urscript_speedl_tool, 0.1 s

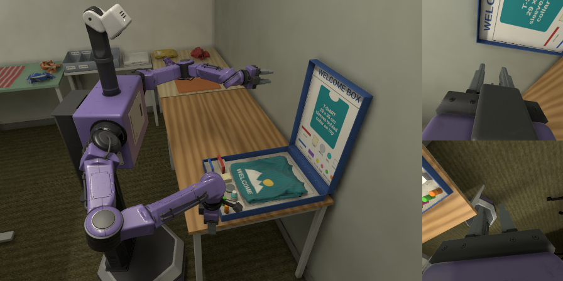R 2 854 631, 0 100 0, -10 0 -99, 30. L 264 537 1225, 89 15 42, -14 99 -5, 35. Base. Camera 1056, 0 59 80, 100 0 0

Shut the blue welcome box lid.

speedl(in_tool([0.000, 0.000, 0.000, 0.00, 0.00, 0.00]), a=5) # right
rq_move(174) # right
speedl(in_tool([-0.028, -0.070, 0.048, 0.26, -0.03, -0.01]), a=5) # left
rq_move(161) # left
set_base([0.000, 0.000, 0.00])
